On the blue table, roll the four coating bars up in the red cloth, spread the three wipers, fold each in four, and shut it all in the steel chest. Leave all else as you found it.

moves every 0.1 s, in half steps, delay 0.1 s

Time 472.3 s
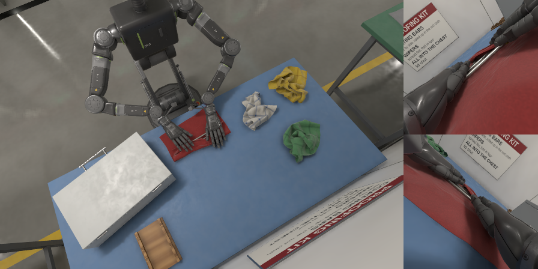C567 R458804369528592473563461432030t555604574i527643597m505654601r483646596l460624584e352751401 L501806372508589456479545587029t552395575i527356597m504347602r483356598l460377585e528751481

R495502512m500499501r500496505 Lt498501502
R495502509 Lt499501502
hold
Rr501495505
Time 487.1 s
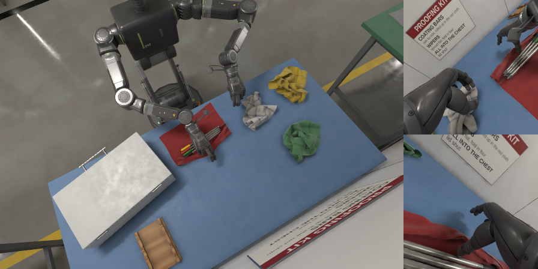C567 R494785345520593468549462421096t515491624i524603625m506604625r490540566l478539560e395738398 L530765406508597476470526592030t515475624i524431625m506431626r490460566l478461560e549721514

R486498522t500497499
R486498522t500497499
R487498521t500497499
R487498521
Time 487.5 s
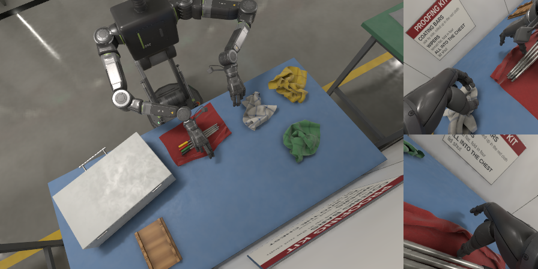C567 R492785349520593468549462421096t515490624i524603625m506604625r490540566l478539560e392739398 L530765406508597476470526592030t515475624i524431625m506431626r490460566l478461560e549721514

R487498521e485498495
R486498522e485496495
R486498522
R487498521
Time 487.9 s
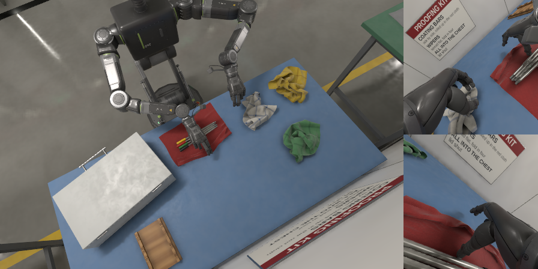C567 R490785354520593468549462421096t515489623i524603625m506604625r490540566l478539560e389739397 L530765406508597476470526592030t515475624i524431625m506431626r490460566l478461560e549721514

R487498521 L497498500
R487496521
R486498522
R486498522t501499499
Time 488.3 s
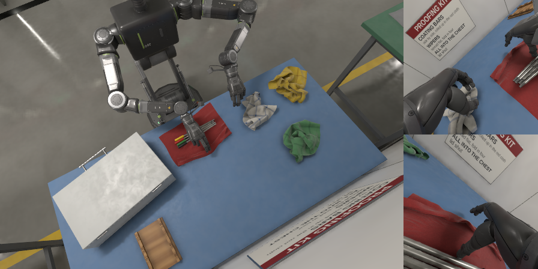C567 R487785358520593468549462421096t515489623i524603625m506604625r490540566l478539560e386740396 L530765406508597476470526592030t515475624i524431625m506431626r490460566l478461560e549721514

R486498522
R487498521t500500499
R491498513
Rt500498499
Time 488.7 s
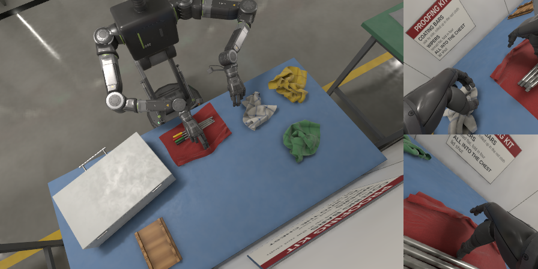C567 R485785362520593468549462421096t515489622i524603625m506604625r490540566l478539560e384741396 L530765406508597476470526592030t515475624i524431625m506431626r490460566l478461560e549721514

R497498500t500498500
Rt500500501
Rt500502502
hold
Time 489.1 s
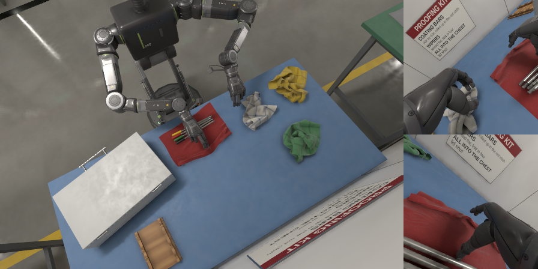C567 R485785362520593468549463421096t515489623i524603625m506604625r490540566l478539560e384741396 L530765406508597476470526592030t515475624i524431625m506431626r490460566l478461560e549721514

hold
R494486498t500501500i500499500m500499500 L480504496504496501500t500498500i500501500m500502500
R492476493t500507501i500494500m500493500 L463512491509492502500t500495500i500504500m500506500
R491470492t500512501i500490500m500488500 L452516488510490504500
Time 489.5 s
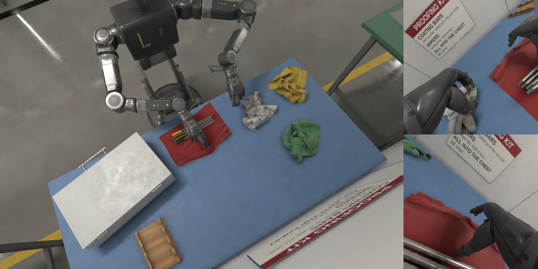C567 R485783361520593468549463421094t515492624i523600626m506602625r490540566l478539560e383740396 L527766406507597478467523592026t515473624i524432625m506433626r490460566l478461560e548721510

R488474495t500513500i500492499m500488500e491480492 L455514491510490504500t500496500i500504500m500506500
R478482504503500503500t500510500i500491500m500488500 L461512496509492502500t500496500i500504500
R466490515507502504500t500510500i500489500m500488500 L467512501507496501500t500501500i500499500m500501500
R458498522510502506500t500513500i500489500m500488500 L470512504506496502500t500494498i500503499m500503498r500500499l501500499
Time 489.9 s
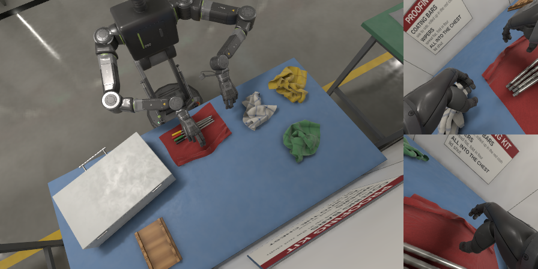C567 R481779361518594470549465420064t515507625i523587626m506586625r490540566l478539560e380737394 L519769404507599485462516591017t515469624i524436625m506439626r490460566l478461560e547723503

R458500522510502506500t500511500i500490500m500488500 L470510504506496502500t500499500i500502500m500500499r501500500
R458500522510502506500t500509500i500488500m500488500 L470510504506498502500t500497499i500502500m500502499r500500499
R458500522512502505500t500509500i500488500m500488500 L472512502504498501500t501492498i499503499m500504499r500500498l500500498
R459498520510502506500t500510500i500487500m500488500 L472512502503498503500t501485495i499506498m499507497r500500497l500500497
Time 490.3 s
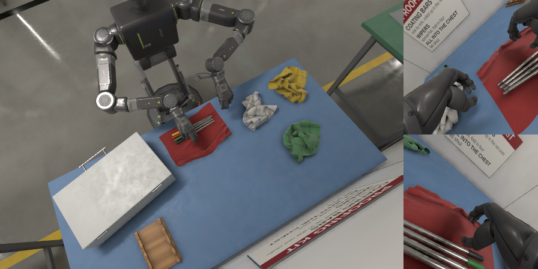C567 R472780366514596477549473417035t515520625i523571626m506570626r490540566l478539560e373737393 L513772405505599489460512591010t516465623i523438625m506441624r490460565l479461559e545724499

R459498520510502506500t500510500i500494500m500494500 L472510502506496502500t501489496m500505498r500500497
R458498522510502506500t500504500i500494500m500495500e471488496 L470510504506496502500t499509503i501498501m500495502r500500502l500500502
R458500522510502506500t500505500 L470512504504496501500i501496502r500500502l500500502
R459500520510502506500t500504499i500496499m500497499 L473512503504498501500r500500502
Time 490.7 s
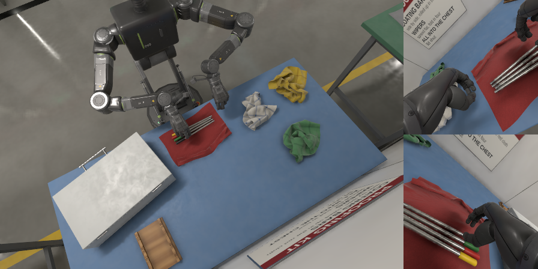C567 R464780370509598484549481415018t515529625i523563626m506562626r490540566l478539560e367735393 L508775406504600492457509590009t515464623i524440625m506441624r490460565l479461559e544725495

R460498521510502506500t500510497i500494498m500495498r500501498l501500498 L473512503506498502500r500500501l500500501
R458500522510502506500t500501500i500499500m500501500r500501500l501500500 L473512503505496504500t500501500e491500479
R458500522510502506500m500502501 L470512504505496504500
R459500520510502506500l500500501 L473510503504496501500
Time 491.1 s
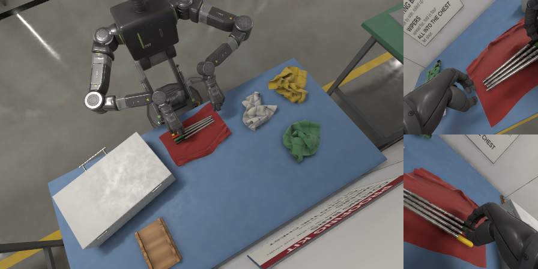C567 R455781375505599491548490413012t515533624i523560625m506561625r490540565l479539559e361734393 L502778406502600496455504589014t515468624i524439625m506439625r490460566l478461559e542726491

R459498520510502506500i500501500r500500501 L472510502504498501500
R460498521510502506500 L473512503504498501500
R463500521510502506500 L473512503506496502500
R475504513507502504500 L480510501
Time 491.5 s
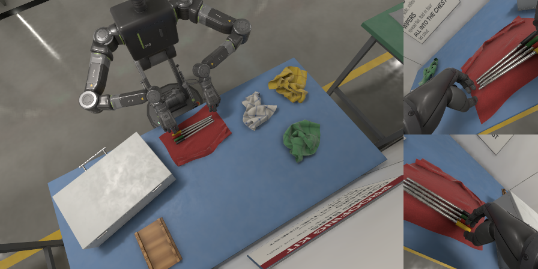C567 R447781379501600498547498412014t515532625i523561625m506562626r490540566l479539560e355733394 L497781407501600500453501588014t515468624i524439625m506439625r490460566l478461559e540728487

R489508506e494496500 L484510497
R497510503 L488510495
R500510503 L490510496
R500510500 L490510496
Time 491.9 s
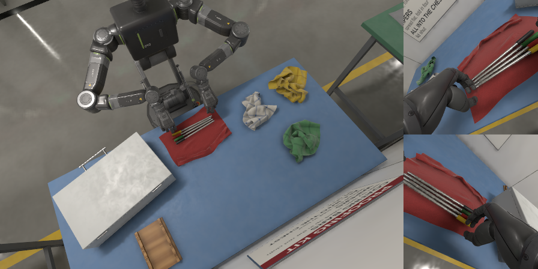C567 R446783380500600500547500412014t515532625i523561625m506562626r490540566l479539560e354733394 L494783405500600500453500588014t515468624i524439625m506439625r490460566l478461559e538729484

R500510500 L490510496
R499510502 L488510495
R500510503 L490510496
R500512503 L493512499
